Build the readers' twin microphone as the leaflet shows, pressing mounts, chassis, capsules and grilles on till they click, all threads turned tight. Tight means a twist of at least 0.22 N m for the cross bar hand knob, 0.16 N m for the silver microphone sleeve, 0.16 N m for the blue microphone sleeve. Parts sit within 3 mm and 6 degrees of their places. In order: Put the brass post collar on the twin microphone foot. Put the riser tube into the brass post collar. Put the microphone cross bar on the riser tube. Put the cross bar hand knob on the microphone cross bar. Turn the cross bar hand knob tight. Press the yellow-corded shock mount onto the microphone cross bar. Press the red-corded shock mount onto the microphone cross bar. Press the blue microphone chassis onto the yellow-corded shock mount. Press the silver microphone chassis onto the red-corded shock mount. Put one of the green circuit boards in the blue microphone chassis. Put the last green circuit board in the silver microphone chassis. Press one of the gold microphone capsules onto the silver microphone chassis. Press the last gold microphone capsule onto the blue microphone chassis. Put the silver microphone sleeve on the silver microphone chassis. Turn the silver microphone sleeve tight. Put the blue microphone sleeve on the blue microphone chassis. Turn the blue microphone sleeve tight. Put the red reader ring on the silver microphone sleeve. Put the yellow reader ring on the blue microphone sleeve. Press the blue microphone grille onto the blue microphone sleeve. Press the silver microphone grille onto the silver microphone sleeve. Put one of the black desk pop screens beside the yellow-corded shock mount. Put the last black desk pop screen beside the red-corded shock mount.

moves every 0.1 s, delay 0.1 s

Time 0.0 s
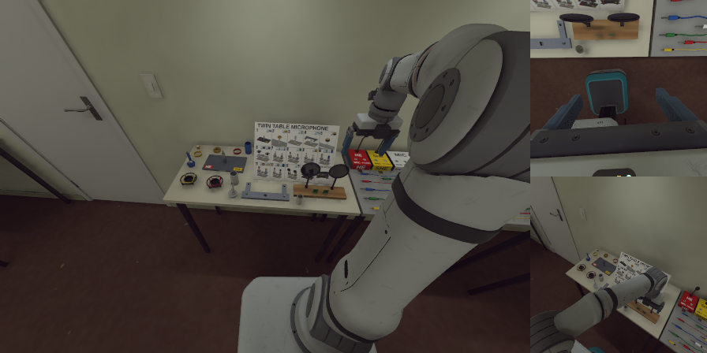C546 R577592364500600499600500500110e543513280

hold
B500500503
B500500510
B500500523
B500500538
R499500500 B500500552
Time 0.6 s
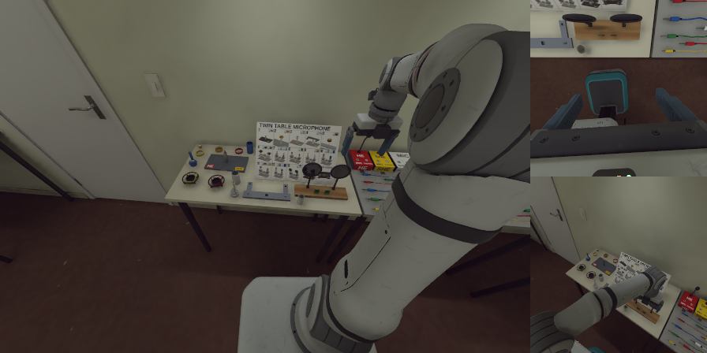C546 R577591364500600499600500500110e543513280

R498500501 B500501566
B500501578
B501501590
B501502599
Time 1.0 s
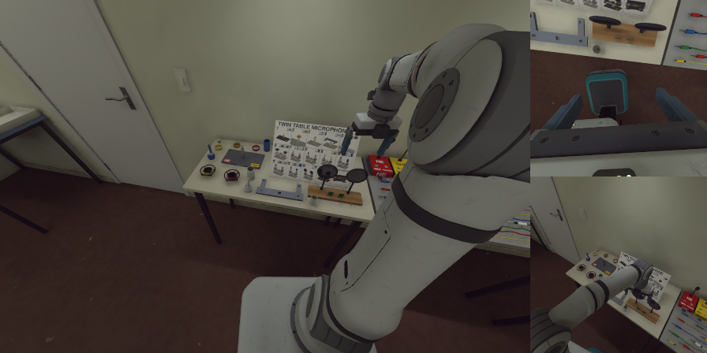C546 R576591365500600499600500500110e543513280

R499500500 B501502607
B501503614
R499500500500499500500 B502505619
B501505619
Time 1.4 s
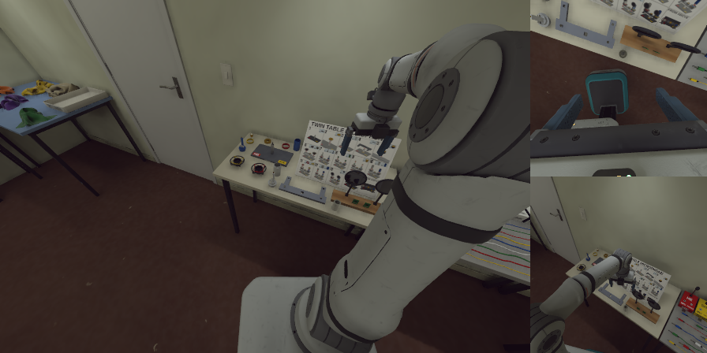C546 R576591364500600499600500501110e544513279

B499505618
B500509611
B501510607
B500509603
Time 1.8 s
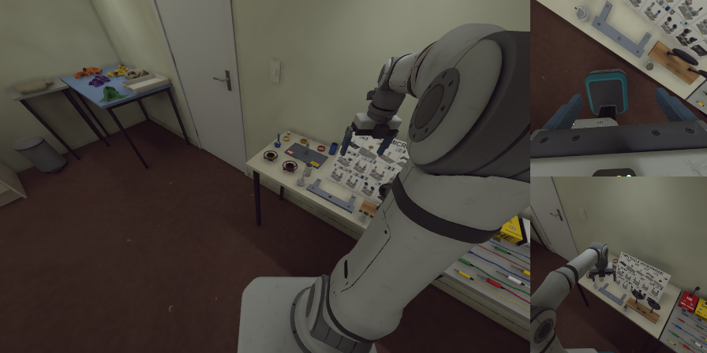C546 R576592364500600499600500501110e544513279

B501511593
B503514578
R498501502 B501511565
R505499497 B501513554
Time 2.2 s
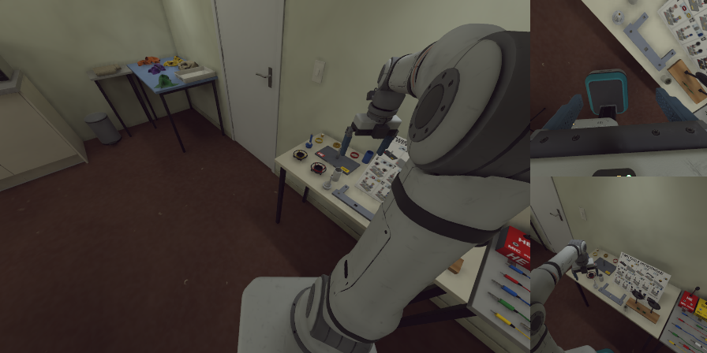C546 R576592365500600499600500501110e543513280

R501500500500501500500 B501514537
R499501502 B500514525
B501514515
R502499499 B506515507
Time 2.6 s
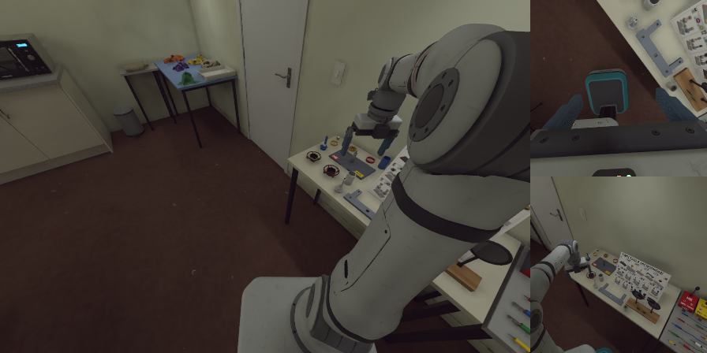C546 R576591365500600499600500500110e543513280

R500500501 B513515502
B520514495
B527513486
B533512483
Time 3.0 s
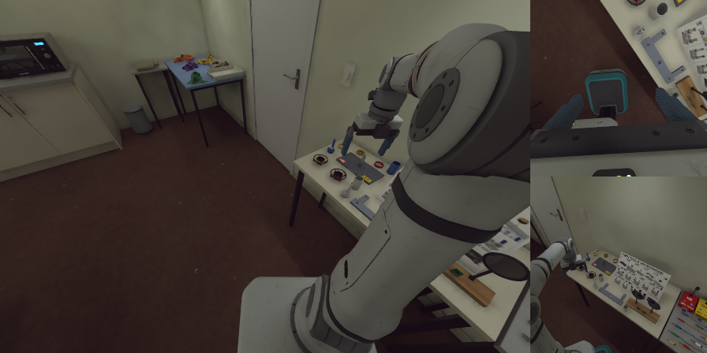C546 R577591364500600499600500500110e543513280

B538512482
B543511482
B547510481
B551510481
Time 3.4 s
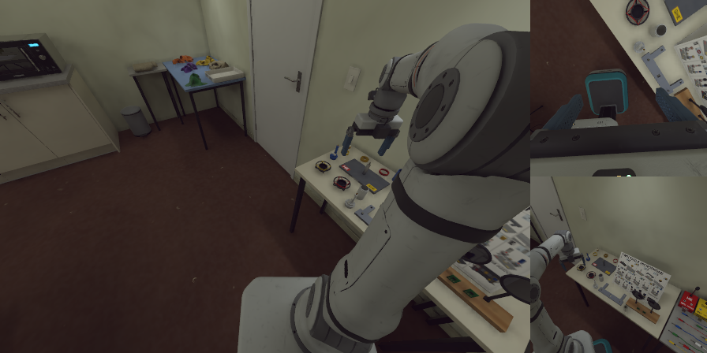C546 R577591364500600499600500500110e543513280

B553509481
B554508481
B554508481
B554507481
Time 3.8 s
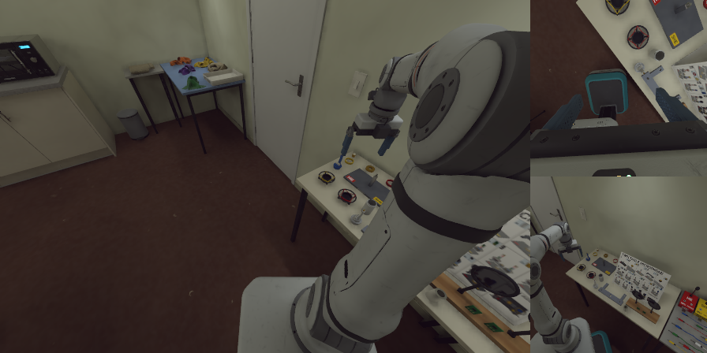C546 R577591364500600499600500500110e543513280

B552506480
B549505480
B545505480
B540504480
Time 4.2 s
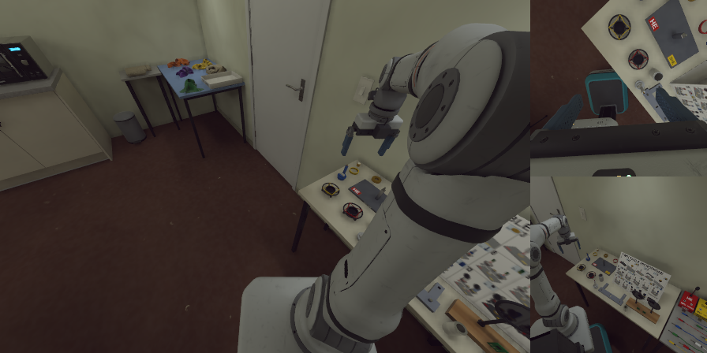C546 R577591364500600499600500500110e543513280

B534504480
B528504480
B521503480
B514503480
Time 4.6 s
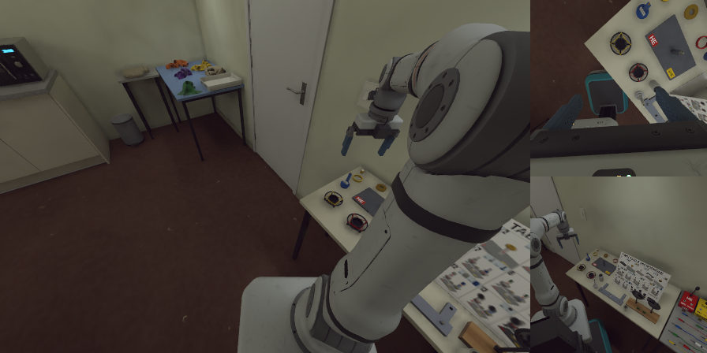C546 R577592364500600499600500500110e543513279

B507503481
hold
hold
hold
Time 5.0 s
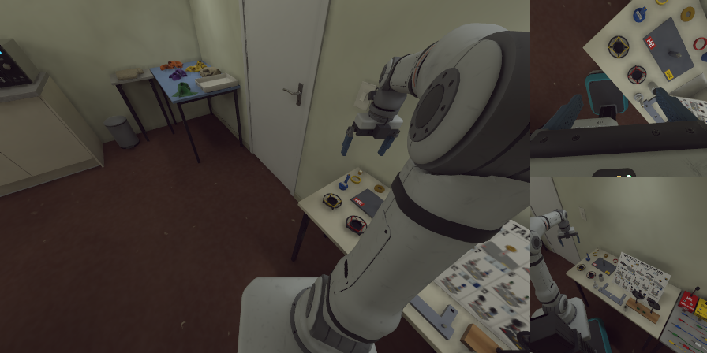C546 R577591364500600499600500500110e543513280

hold
hold
hold
hold
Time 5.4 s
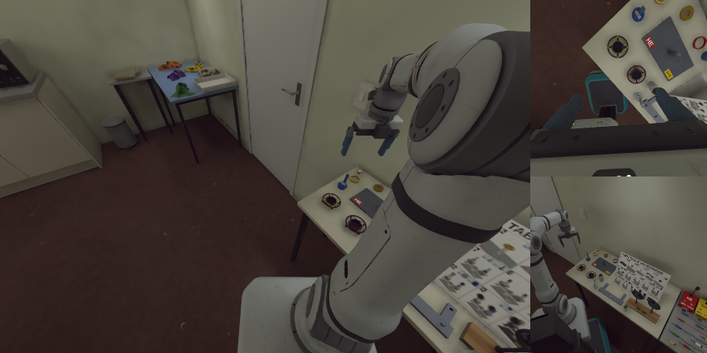C546 R577591364500600499600500500110e543513280

B500500500
B500500496
B500500487
B499500473
R501500499 B500500459
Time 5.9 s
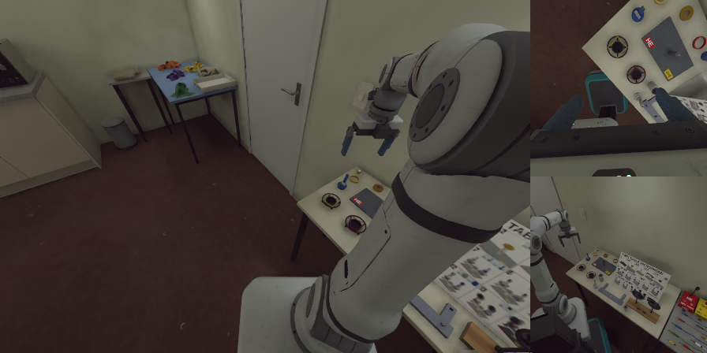C546 R577591364500600499600500500110e544513279

B500499444
R501500500 B500499430
R501500500 B500499417
B500498406
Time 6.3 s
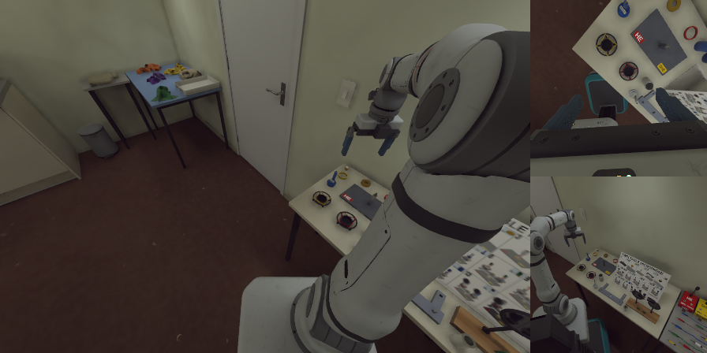C546 R577592364500600499600500500110e544513279

R501500500 B501497396
B501498387
R500499499500501500500 B501496382
R501500500 B502495383
